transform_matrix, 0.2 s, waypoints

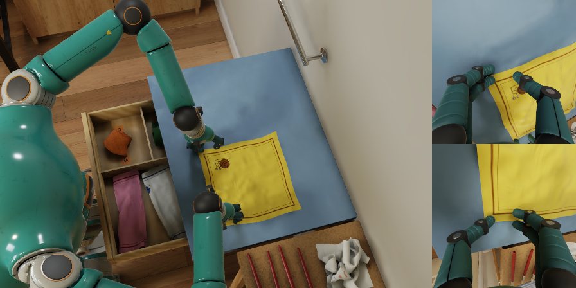R 520 -129 784, 29 2 -96, 96 8 29, 30, tips 0 -24 145, 12 23 147, -12 23 147. L 529 115 784, 29 0 -96, 90 -34 27, 30, tips 0 24 146, 12 -23 147, -12 -23 147. Base. Camera 324 -467 2180, 15 38 -91, 96 -26 5
right matrix: -0.079 0.955 0.285 0.520 0.997 0.076 0.024 -0.129 0.001 0.286 -0.958 0.784; gripper: 0.030; thumb: 0.000 -0.024 0.145; index: 0.012 0.023 0.147; middle: -0.012 0.023 0.147
left matrix: 0.331 0.898 0.290 0.529 0.939 -0.345 -0.002 0.115 0.098 0.273 -0.957 0.784; gripper: 0.030; thumb: 0.000 0.024 0.146; index: 0.012 -0.023 0.147; middle: -0.012 -0.023 0.147
base: 0.000 0.000 0.000

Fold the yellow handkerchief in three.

right matrix: -0.080 0.959 0.273 0.497 0.997 0.075 0.030 -0.126 0.008 0.274 -0.962 0.780; gripper: 0.036; thumb: 0.000 -0.030 0.146
left matrix: 0.330 0.902 0.279 0.508 0.939 -0.343 -0.002 0.118 0.094 0.263 -0.960 0.784; gripper: 0.031; middle: -0.012 -0.025 0.148
